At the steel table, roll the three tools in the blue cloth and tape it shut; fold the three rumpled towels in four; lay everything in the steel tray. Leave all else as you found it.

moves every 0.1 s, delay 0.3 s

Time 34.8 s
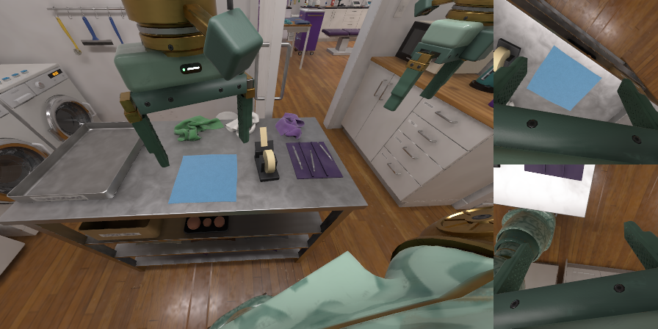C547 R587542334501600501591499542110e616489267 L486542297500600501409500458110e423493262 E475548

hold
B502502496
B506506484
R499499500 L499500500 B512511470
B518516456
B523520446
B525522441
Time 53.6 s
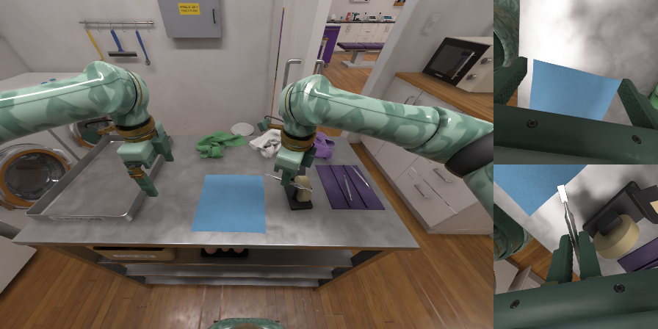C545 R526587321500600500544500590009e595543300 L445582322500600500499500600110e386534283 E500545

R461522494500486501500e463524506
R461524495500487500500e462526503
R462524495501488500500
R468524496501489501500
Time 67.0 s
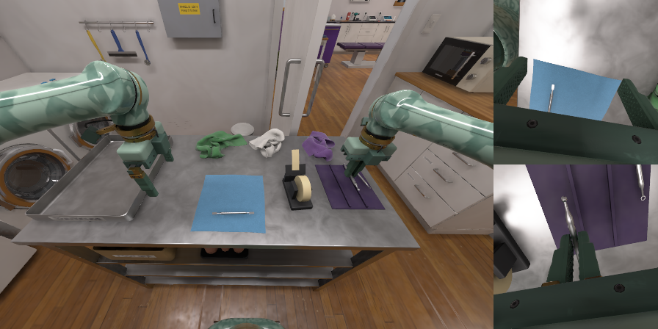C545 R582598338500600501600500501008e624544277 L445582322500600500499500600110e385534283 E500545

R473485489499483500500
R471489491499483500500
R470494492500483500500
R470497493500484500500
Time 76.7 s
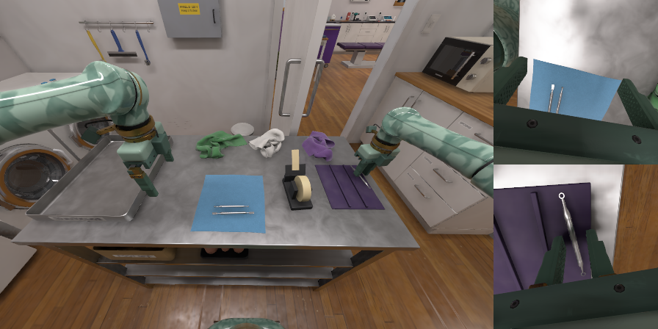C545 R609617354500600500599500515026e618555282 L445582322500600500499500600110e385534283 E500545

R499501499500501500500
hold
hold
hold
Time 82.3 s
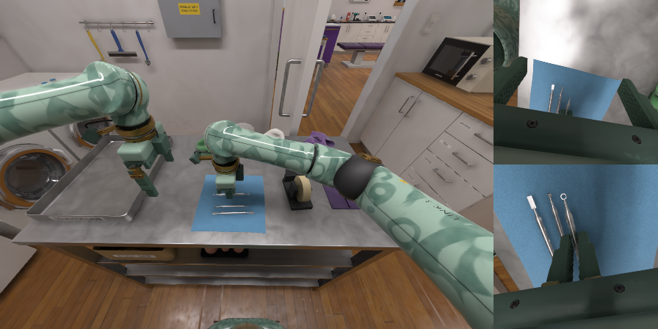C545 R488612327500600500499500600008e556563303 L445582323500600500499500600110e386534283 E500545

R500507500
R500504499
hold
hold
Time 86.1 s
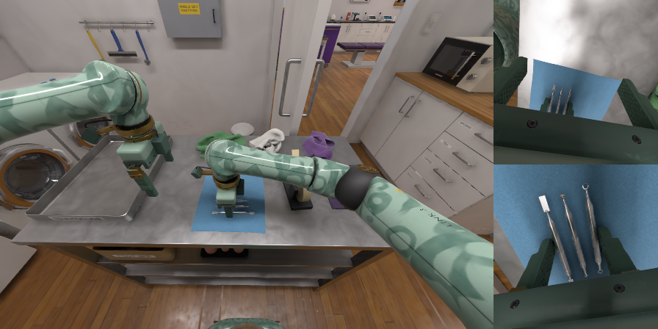C545 R489619321500600500501500600054e559568302 L445582322500600500499500600110e386534283 E500545

hold
R500500499500501500496
hold
R500499499500500500496
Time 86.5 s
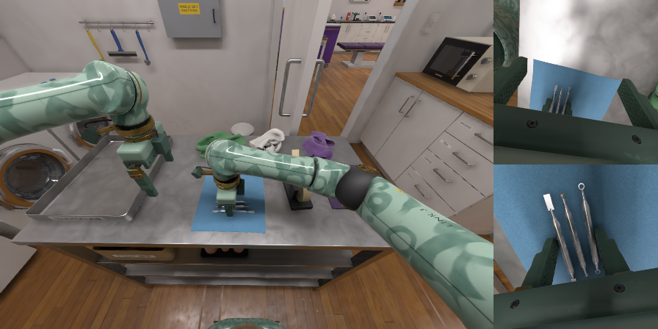C545 R489619321500600500501500600046e559568302 L445582322500600500499500600110e386534283 E500545

hold
R500499500500500500496
hold
R500500500500500500496
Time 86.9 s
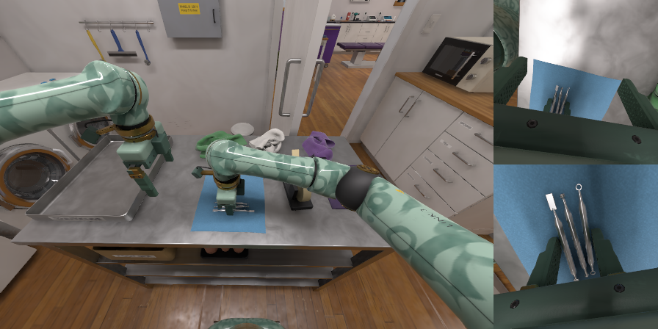C545 R489619321500600500502500600038e559568302 L445582322500600500499500600110e386534283 E500545

hold
R500500499500500500497
R500499499
hold
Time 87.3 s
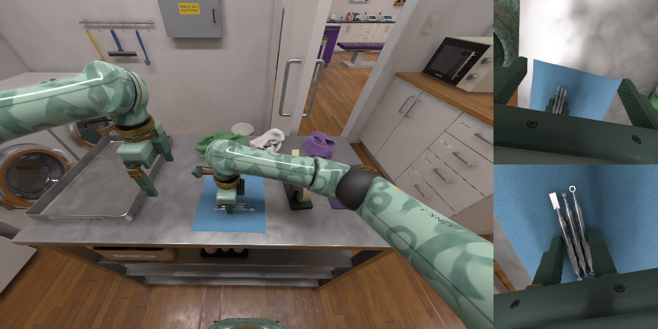C545 R489619321500600500502500600030e559568302 L445582322500600500499500600110e386534283 E500545

hold
hold
R500500500500500500507
hold
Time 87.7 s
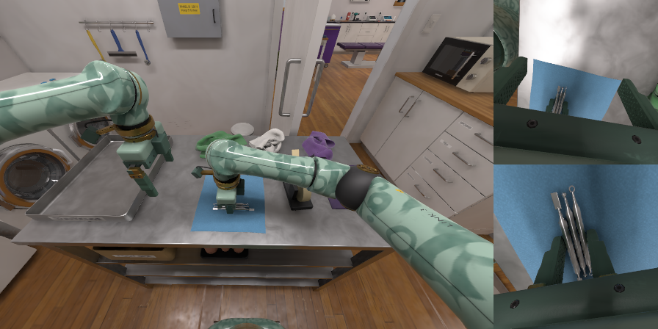C545 R489619321500600500502500600027e559568302 L445582322500600500499500600110e386534283 E500545

hold
hold
hold
hold
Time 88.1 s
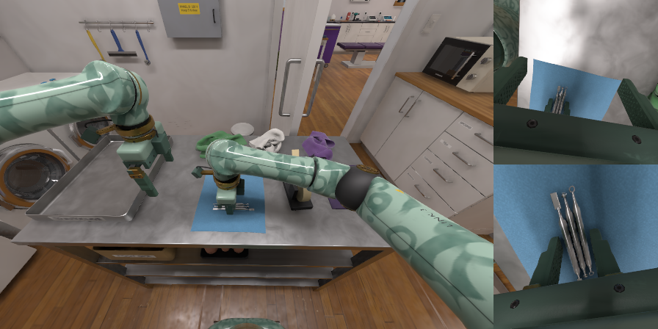C545 R489619321500600500502500600034e559568302 L445582322500600500499500600110e386534283 E500545

R501496499 L502502498
R501493499 L504505497500500500484
R502489498 L508511494
R504486496 L512516491500500500467
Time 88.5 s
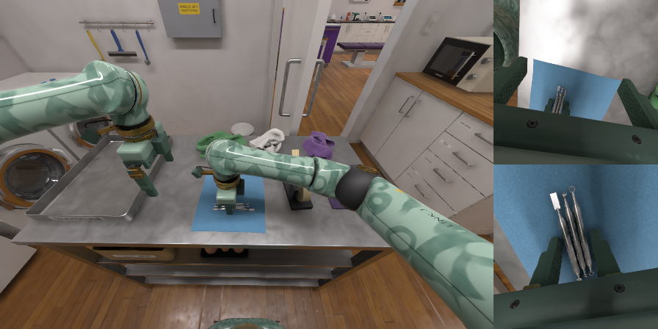C545 R489619321500600500502500600034e559568302 L445582322500600500499500600110e385534283 E500545

R508487493 L517520488
R512489488 L521524485500500500460
R517493484 L524526484500500500460
R520497482500499499500 L526527482500500499460
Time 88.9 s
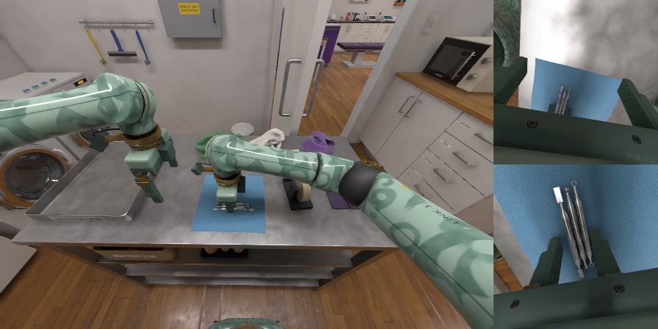C545 R490615320500600500502500600034e560565303 L448587320500600500499500600110e387536284 E500545

R521499481 L528527482
R520499482e521502497 L527527483500500500491
R517502485499500500500 L523526485
R513506488 L517524489
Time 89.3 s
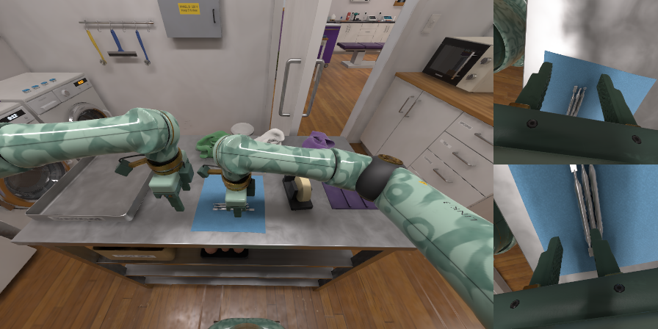C545 R496611314500600501501499600034e568563303 L459599314500600500499500600043e392542289 E500545

R507509493 L511521493
R503510497 L506516496
R501508498 L503511498
R501505499 L502506499
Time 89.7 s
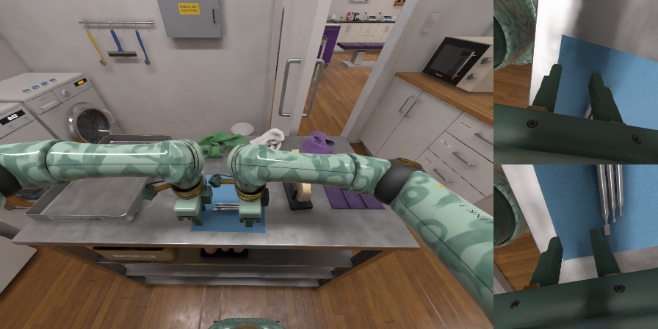C545 R503612308499600501501499600034e576564302 L469611308499600500499500600034e399549294 E500545

L501503500
L500501500
hold
hold
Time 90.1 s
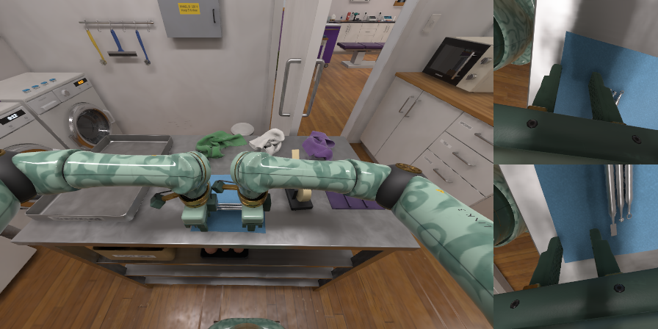C545 R505616307500600500501500600034e577567301 L471616307499600500499500600034e401553294 E500545

hold
L500499499
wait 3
R499501500
R499502500 L500501500
R500503500 L500502501500500499500
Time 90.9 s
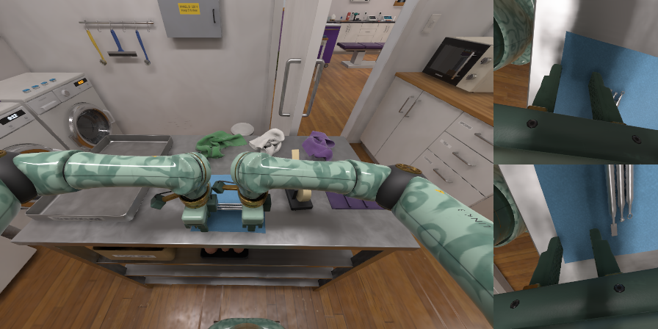C545 R505616307500600500501500600034e577567301 L471616307500600500499500600034e401553294 E500545

R500504500500499500500 L500503501
R500504501 L500503502
R500503501 L500503502501500500500
R500502500 L500502501
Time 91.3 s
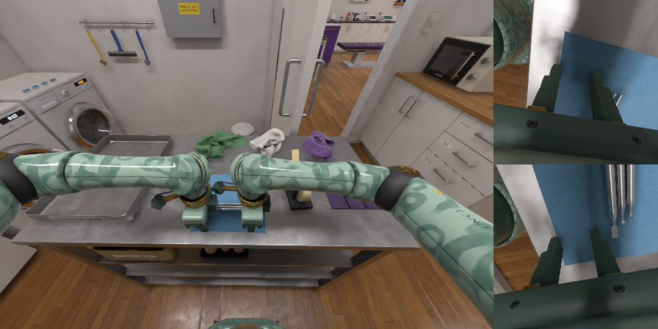C545 R504617307500600500501500600034e577568301 L471617307500600500499500600034e401553294 E500545

R500502499 L500501500
hold
R500500500
hold
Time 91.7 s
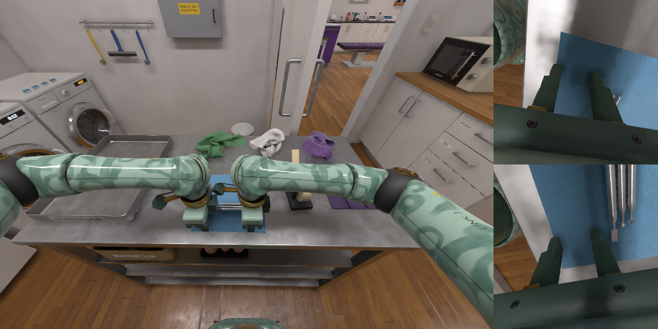C545 R504619307500600500500500600034e577569300 L471618308500600501499499600034e401554294 E500545

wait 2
R500501499 L500501500
R500502499 L500502500
R500502500 L500502499
R500503500 L500503499
hold
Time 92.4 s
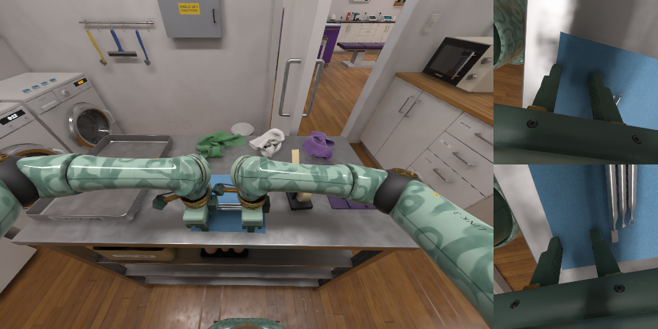C545 R504619307500600500500500600034e576569300 L471619308500600501499499600034e401555294 E500545

hold
hold
R500502500 L500502500
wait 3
R500502500500500500495 L500502500500500500495
hold
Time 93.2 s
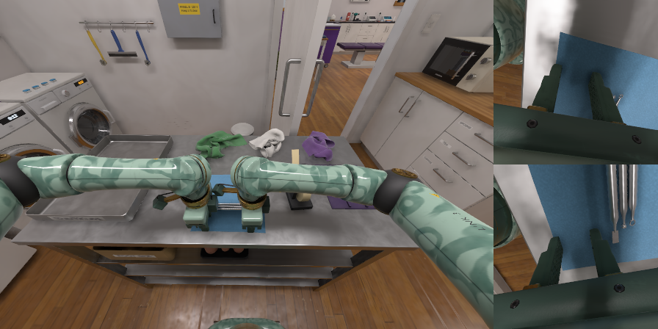C545 R504620308500600500500500600034e576569300 L471619308500600501499500600034e401555294 E500545

hold
hold
R501503500500500500496 L500502499500500500496
hold
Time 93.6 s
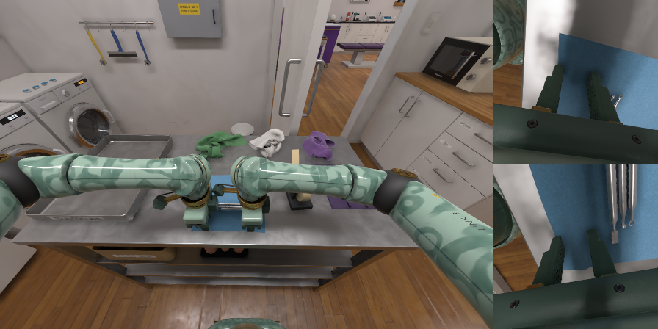C545 R504620308500600500500500600029e576569300 L471619308500600500499500600029e401555294 E500545

hold
R501502500 L500503500
R501502500500500500496 L499503500500500500496
hold
